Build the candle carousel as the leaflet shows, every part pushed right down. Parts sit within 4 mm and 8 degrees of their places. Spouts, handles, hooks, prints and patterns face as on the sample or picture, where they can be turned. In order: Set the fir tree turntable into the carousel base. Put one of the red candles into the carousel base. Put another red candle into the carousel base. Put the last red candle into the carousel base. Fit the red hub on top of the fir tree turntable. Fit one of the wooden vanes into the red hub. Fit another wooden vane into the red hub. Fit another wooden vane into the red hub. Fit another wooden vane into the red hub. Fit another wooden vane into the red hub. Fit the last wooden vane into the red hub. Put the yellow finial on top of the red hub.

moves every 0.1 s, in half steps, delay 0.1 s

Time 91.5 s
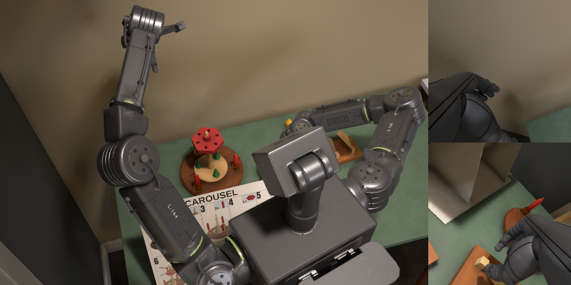C554 R530842470501600499406501466012t513522604i513557605m505537562r492534556l482533550e615765466 L447714474500600500548500412080t513510603i518411604m503410605r489410602l476412586e449696382

hold
hold
R499506497
R499516497502498501500
R500528496
R500534496
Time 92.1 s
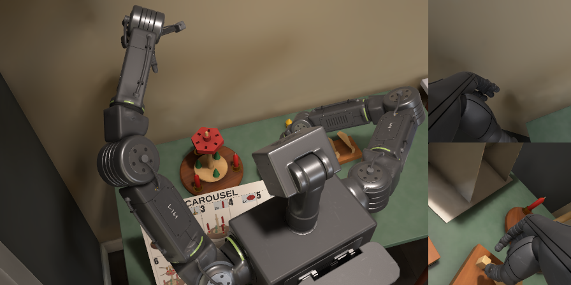C554 R530844470502600499406502466012t513522604i513557605m505537562r492534556l482533550e614766467 L447714474500600500548500412080t513510603i518411604m503410605r489410602l476412586e449696382

R500534496
R501528498
R501520498
hold
hold
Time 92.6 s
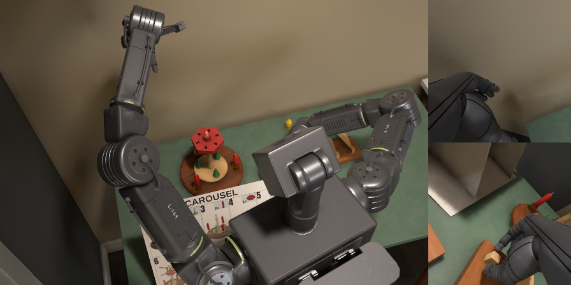C554 R530849470502600499406501465012t513522604i513557605m505537562r492534556l482533550e613768467 L447714474500600500548500412080t513510603i518411604m503410605r489410602l476412586e449696382

R499500497t500502500i500497500
Rt500505500i500495500
Ri500494500
Rt500504500i501494500
Rt500504500i501494500
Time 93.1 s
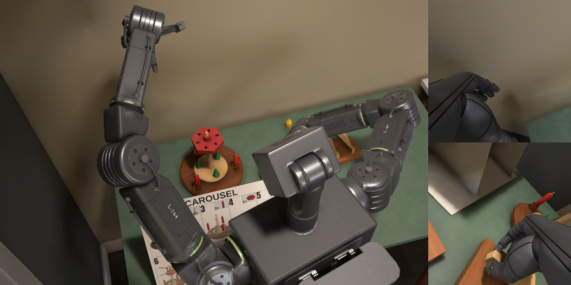C554 R530850470502600500406501465005t513526604i513552606m505537562r492534556l482533550e612768467 L447714474500600500548500412080t513510603i518411604m503410605r489410602l476412586e449696382

Ri501494500
Rt500501500i500497499
Rt500505498i501493497m500500499r500500499l500500499
R501496498t500507498i501492497m500500497r500500497l501500498
R499488497t500509497i501492497
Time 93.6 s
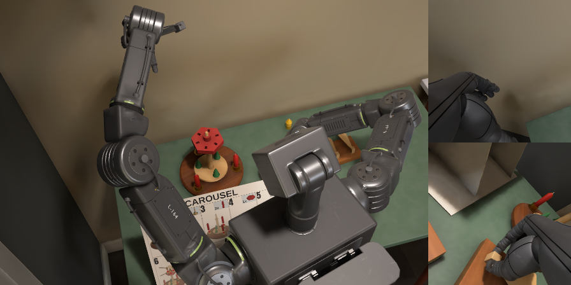C554 R530850470502600500406501465003t513527604i513548605m505537562r492534555l482533550e612768467 L447714474500600500548500412080t513510603i518411604m503410605r489410602l476412586e449696382

R499476497m500500497l501500498
R499466497t501508498m500500497r500500498l500500498
R499462497r500500498l500500498
R501472498
R501484498m500500497r500500498l500500498
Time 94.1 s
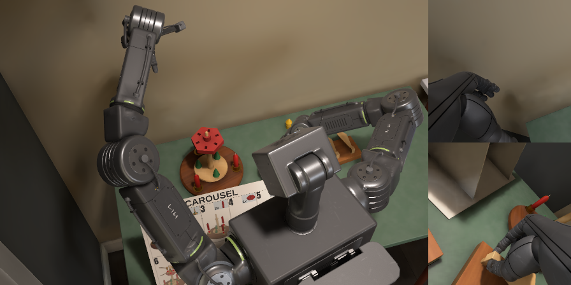C554 R530845470502600500406501465002t513528604i513548605m505537557r492534551l482533546e614766466 L447714474500600500548500412080t513510603i518411604m503410605r489410602l476412586e449696382

hold
hold
hold
R499486497t501510497i502490497r500501499l500501499
R496468498500502500500t502516494i503485494
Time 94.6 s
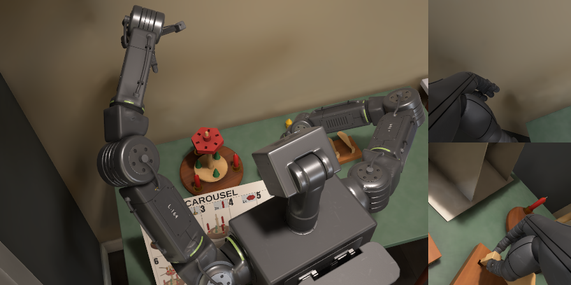C554 R530843470502600500406501465002t513528604i513548605m505537555r492534550l482533545e614766466 L447714474500600500548500412080t513510603i518411604m503410605r489410602l476412586e449696382

R488436500500506500500t502518493i503482493m500501499r500501499e507474499
R478408506500512500500m500501498r500501499l500501499e504462502
R456382514502518501500i501482492e492450510
R433368523502524501500t504516494i500481491r500501499
R410366531502528501500
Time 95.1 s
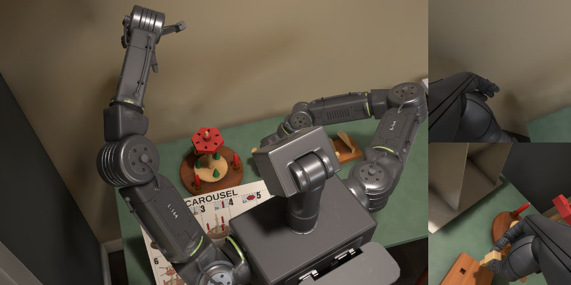C554 R524826472501600500404501473001t510530604i515548606m505538553r492535548l482535543e614759467 L447714474500600500548500412080t513510603i518411604m503410605r489410602l476412586e449695382

R393374537500530500500t506517494r500501499
R378386543499530502500t506517494i503482492
R368398546501530503500e386450538
R360408547501532503500
R357418549502532501500
